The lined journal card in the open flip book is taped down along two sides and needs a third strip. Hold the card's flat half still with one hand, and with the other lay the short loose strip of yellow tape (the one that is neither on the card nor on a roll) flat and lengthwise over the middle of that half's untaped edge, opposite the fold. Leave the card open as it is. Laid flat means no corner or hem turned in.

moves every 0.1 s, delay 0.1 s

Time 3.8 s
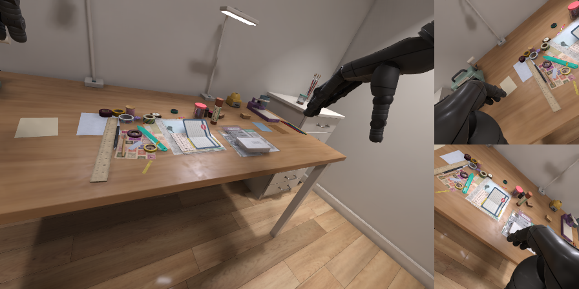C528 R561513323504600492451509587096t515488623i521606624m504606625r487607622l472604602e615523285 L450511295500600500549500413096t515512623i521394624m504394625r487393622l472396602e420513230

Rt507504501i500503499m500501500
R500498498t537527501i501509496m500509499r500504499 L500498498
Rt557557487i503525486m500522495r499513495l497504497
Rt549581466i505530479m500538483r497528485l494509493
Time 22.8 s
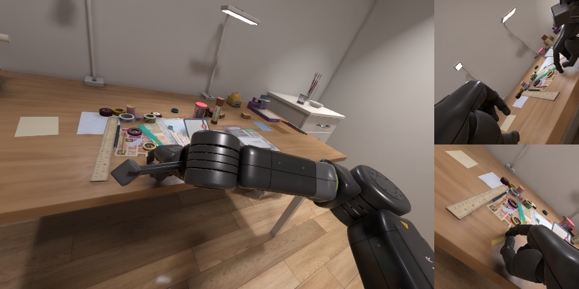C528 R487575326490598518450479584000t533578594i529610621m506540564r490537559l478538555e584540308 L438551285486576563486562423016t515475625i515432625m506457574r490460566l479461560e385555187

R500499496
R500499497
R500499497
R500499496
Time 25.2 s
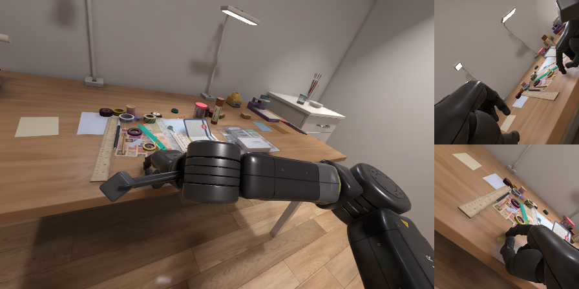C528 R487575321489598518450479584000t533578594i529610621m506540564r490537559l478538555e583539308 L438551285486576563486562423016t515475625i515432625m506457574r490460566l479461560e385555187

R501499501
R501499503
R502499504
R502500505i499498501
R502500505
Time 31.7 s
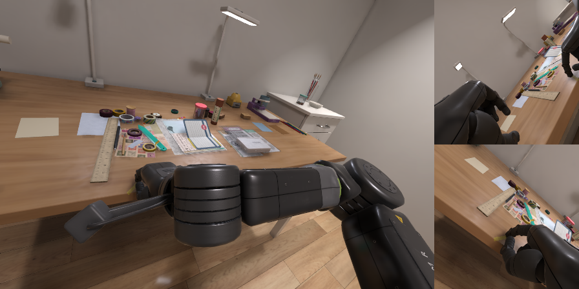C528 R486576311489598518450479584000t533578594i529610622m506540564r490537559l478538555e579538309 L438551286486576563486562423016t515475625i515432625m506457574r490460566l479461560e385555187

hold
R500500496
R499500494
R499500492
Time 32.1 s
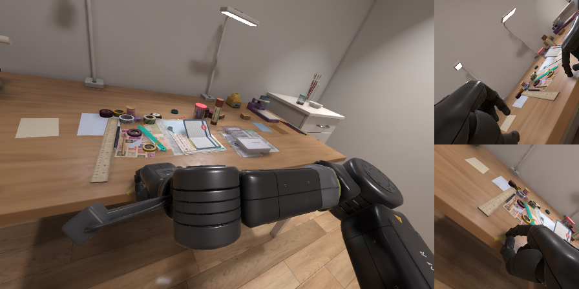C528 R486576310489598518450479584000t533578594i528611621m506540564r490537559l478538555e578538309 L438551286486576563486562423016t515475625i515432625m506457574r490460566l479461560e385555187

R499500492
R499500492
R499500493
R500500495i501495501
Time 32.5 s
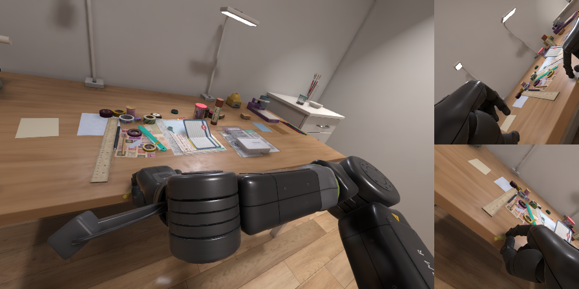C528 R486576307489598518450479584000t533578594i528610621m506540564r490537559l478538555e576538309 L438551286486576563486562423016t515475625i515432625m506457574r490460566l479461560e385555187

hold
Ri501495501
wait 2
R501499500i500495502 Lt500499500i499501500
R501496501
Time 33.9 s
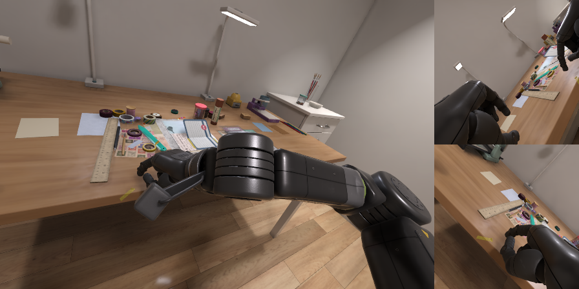C528 R491570316485598514427480565000t533578594i529610622m506540564r490537559l478538555e593541305 L440552287483575564486562423014t515474625i515433626m506457574r490460566l479461560e385556190

R509494517500481501500e521506492 L535517513508493506500e515514551
R508495516500482500500 L535516513508493507500
R507495515500482500500 L535514512509493507500
R505496515500481500500 L535516512509493506500
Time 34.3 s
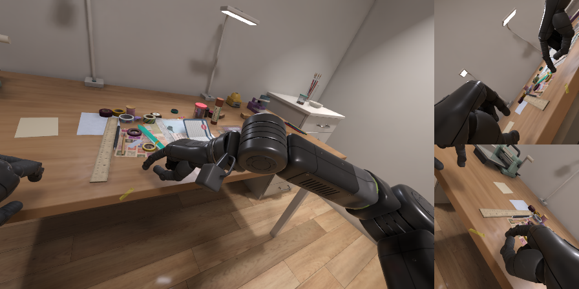C528 R494568322482598509412480544000t533578594i529610622m506540564r490537559l478538555e600543302 L453559292470565570487569429014t515474625i515433626m506457574r490460566l479461560e393562211

R504496514500481500500 L534516513508492506500e533517549
R503496513500482500500 L533516513508492507500e536513544
R502497511501482500500 L533515512509493507500e538513540
R500498509501483500500 L532514511508494506500e537513533
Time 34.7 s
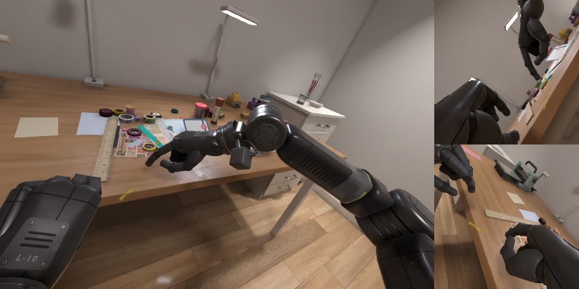C528 R495567328480598504404480520000t533578594i529610622m506540564r490537559l478538555e600546302 L467565298457553573487576437014t515474625i515433626m506457574r490460566l479461560e408568231

R499500506500489500500 L520509507505496504500
hold
R500499498500499500500 L500499498
hold
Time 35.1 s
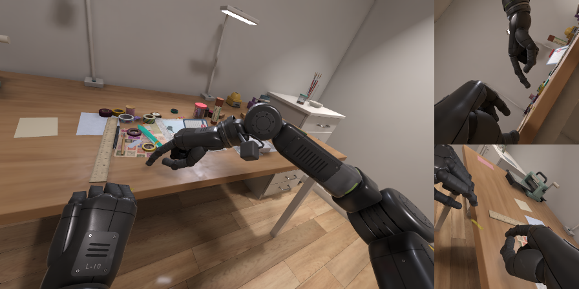C528 R495567329480598501403480510000t533578594i529610622m506540564r490537559l478538555e598547303 L472568300453548574487579440014t515474625i515433626m506457574r490460566l479461560e414570236

hold
L499507503500503500500
L499514507500506500500
L500514510500505500500
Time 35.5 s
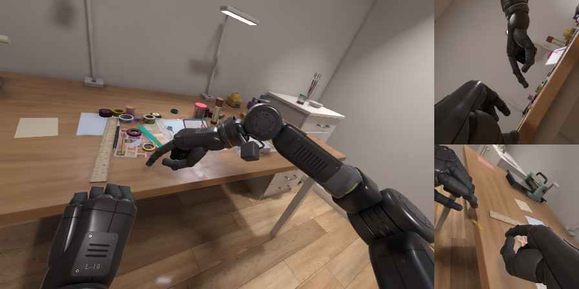C528 R495567330479598501403479510000t533578594i529610622m506540564r490537559l478538555e598547303 L472571302456549575484578440014t515474625i515433626m506457574r490460566l479461560e412572234

L501509511
L504503511
L504500511e504498504
L503498509e503497504
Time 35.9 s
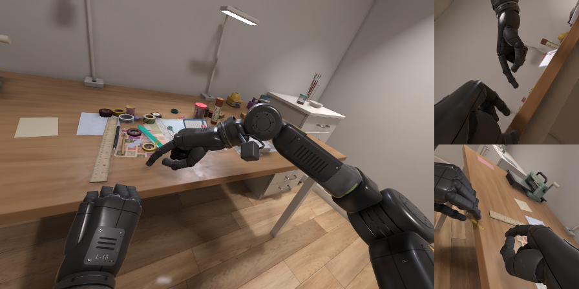C528 R495567330480598501403479510000t533578594i529610622m506540564r490537559l478538555e598547303 L473573307457549576483578440014t515474625i515433626m506457574r490460566l479461560e413573234

L502498506e502498503
L501499503
hold
hold
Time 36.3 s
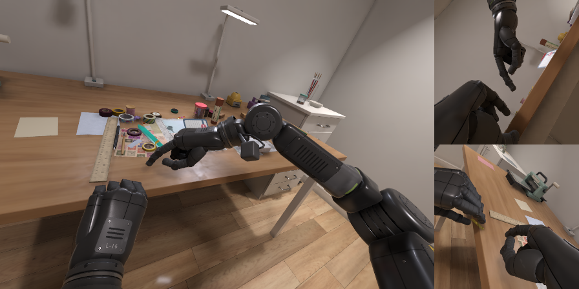C528 R495567329480598501403480510000t533578594i529610622m506540564r490537559l478538555e598547303 L474573309457549576483578440014t515474625i515433626m506457574r490460566l479461560e414572235

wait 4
L499499498
hold
hold
hold
L500498499t500496500i500504500
L501497500t500494500i501506500
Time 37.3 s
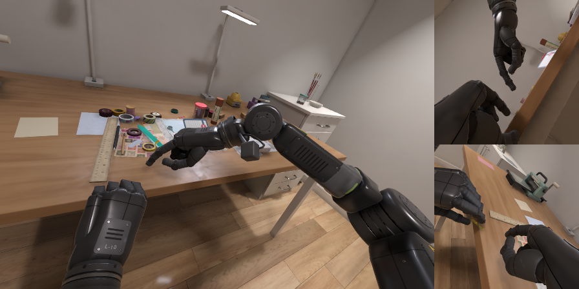C528 R495567329480598501403480510000t533578594i529610622m506540564r490537559l478538555e598547303 L474573309457549576483578440014t515474625i515433626m506457574r490460566l479461560e414572235

Lt500494500i501506500
Lt500494500i501506500
Lt500495500i500506500
Lt500495500i500506500
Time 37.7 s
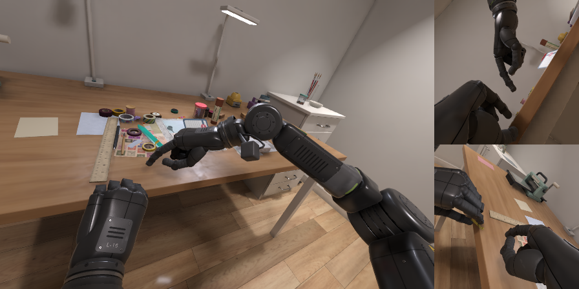C528 R495567329480598501403480510000t533578594i529610622m506540564r490537559l478538555e598547303 L474573309457549576483578440003t515467625i516440626m506457574r490460566l479461560e414572235

Lt500495500i501506500
Lt500495500i501506500
Lt500494500i501506499
Lt500494500i501507498
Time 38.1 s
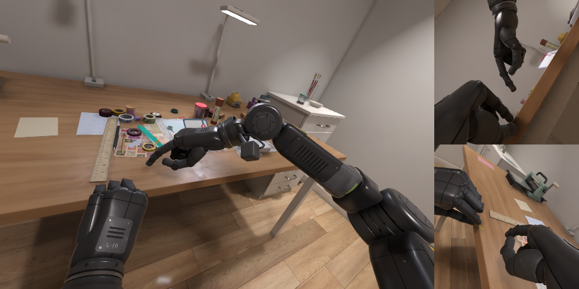C528 R495567329480598501403480510000t533578594i529610622m506540564r490537559l478538555e598547303 L474573309457549576483578440000t515461625i517447626m506457574r490460566l479461560e414572235

Lt500493499
R497500494 Lt500495499i500504499
R491504481 L500498499t500490496i501510497m500500499r500500499l500500499
R487509471 L500497499t501484494i502515494m500500497r500500497l500500497
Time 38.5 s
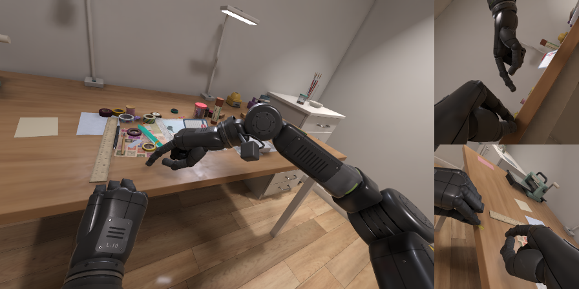C528 R494567328479598502403479510000t533578594i529610622m506540564r490537559l478538555e598547303 L474573309457549576483578440000t515460626i516447626m506457574r490460566l479461560e414572235

R489511471 L500496499t502482493i503518493l501500497
R492511477e501500500 Li503517493m500500497r500500497
R496510485 Lm500500497r500500497l501499497
R498508492 Lm500500497r500500497
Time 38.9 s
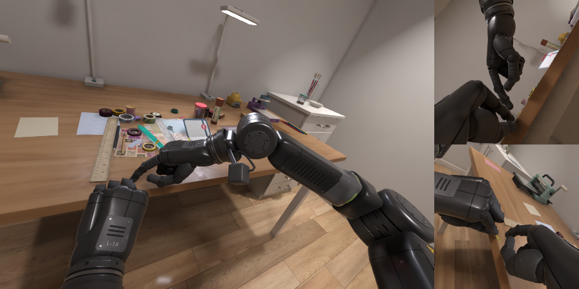C528 R490572318480598502403480510000t533578594i529610622m506540564r490537559l478538555e599547303 L474572309457549576483578440000t518460625i521448626m506457570r490460563l479461557e414572236

R499507497 Lm500500497r500500497l500500498
R500506498 Lm500500497r500500497l500500498
R500504499 Lm500500497l500500498
R500502501 Lm500500497r500499498l500499498
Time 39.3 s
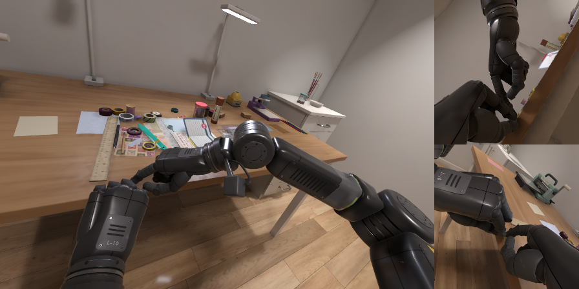C528 R490575316479598502403479510000t533578594i529611621m506540564r490537559l478538555e599548302 L474572309457549576483578440000t519460625i522448626m506456566r490460559l479460553e414571236

R501502502 Lt498484494i497515494r500499498
R501501503i499500500 L499499499t497487495i496512495m500499498l500499499
R501501505 Lr499499499l500499499
R501500506i498498500 Lt500485495i500513495m500499499
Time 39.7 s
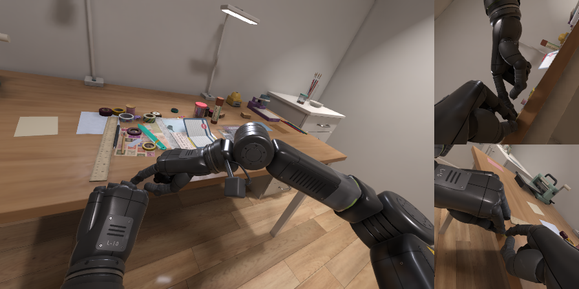C528 R491575318479598501403479510000t533578594i531612621m506540564r490537559l478538555e599548302 L474572309457549576483578440000t516461625i518449625m506456563r490459557l478459552e414571236

R501500506i497497501 Lt501484495i502513495r500498499
R501500504i497496501
Ri497495502 Lt501483495
Li502514495
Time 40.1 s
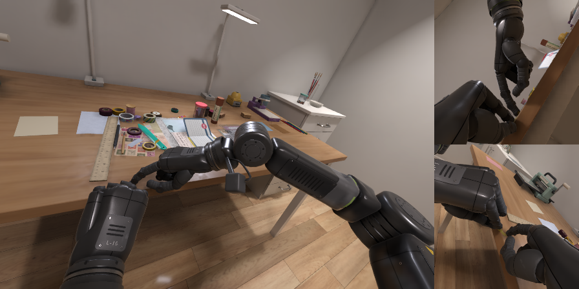C528 R491575320479598501403479510000t533578594i528612620m506540564r490537559l478538555e599548302 L474572309457549576483578440000t515461625i517449625m506455563r490458556l478458551e414571236

Ri499496502
Ri500495502 Lt502482494i503515494
Li503516494
hold
Ri500495502
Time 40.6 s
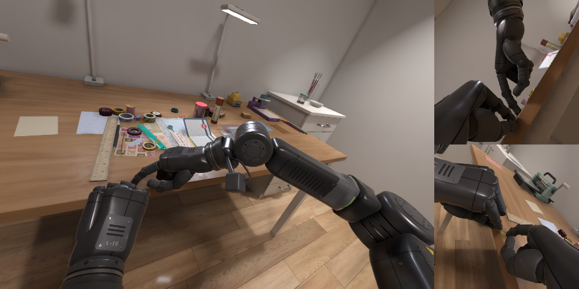C528 R491575320479598501403479510000t533578594i528611621m506540564r490537559l478538555e599548302 L474572309457549576483578440000t517460626i522449626m506455563r490457556l478458551e414571236

Lt500482494
Ri500495502
R501500501 Li497515493
R501500502i500495502 Lt500481493
R501499503 Li499517493
R501497503i499495502
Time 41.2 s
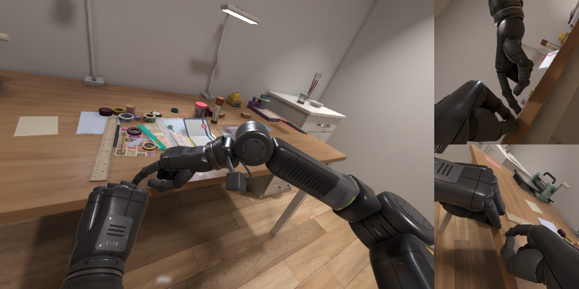C528 R491575321479598501403479510000t533578594i529610621m506540564r490537559l478538555e599549302 L474572309457549576483578440000t512458625i516448626m506455563r490457556l478458551e414571236

R501493503
R501490502i499496501
R500491500i499499500
R500494499501500500500i500503499
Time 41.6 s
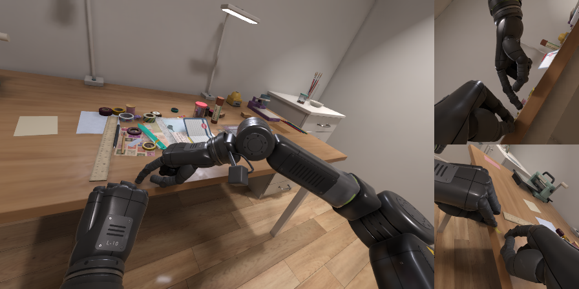C528 R492573322479598501403479510000t533578594i528605623m506540564r490537559l478538555e599548302 L474572309457549576483578440000t512459625i517449625m506455563r490457556l478458551e414571235

Ri501504498
Ri501503499
Ri500502499
R499499496 Lt505482494i503517493
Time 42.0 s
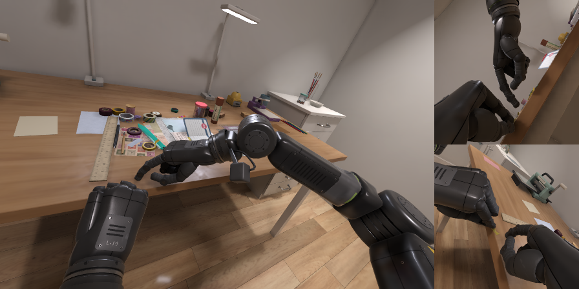C528 R492572322479598502403479510000t533578594i529609621m506540564r490537559l478538555e599547302 L474572309457549576483578440000t512459625i517449625m506455563r490457556l478458551e414571235

R499499489 Li503516494
R498500485 Lt504483494
R498502487 Li502515494
R498505492
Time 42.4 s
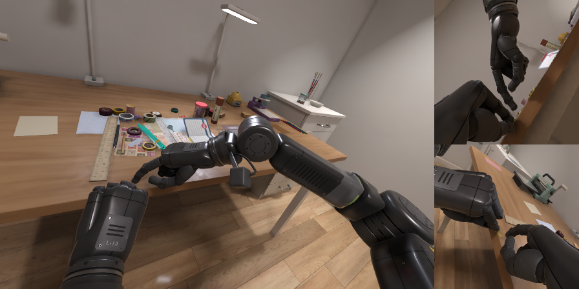C528 R491572318479598502403479510000t533578594i529610621m506540564r490537559l478538555e600547302 L474572309457549576483578440000t512459625i517449626m506455563r490457556l478458551e414571236

R499506497 Lt505484495
R500506499
R500505500
R500504499
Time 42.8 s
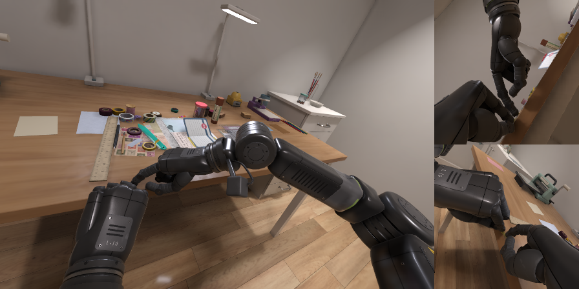C528 R491575317479598502403479510000t533578594i529610621m506540564r490537559l478538555e600549302 L474572309457549576483578440000t512459625i517449626m506455563r490457556l478458551e414571235

hold
Ri500499501 Lt504484495
Ri500498501 L499499497
L498499496
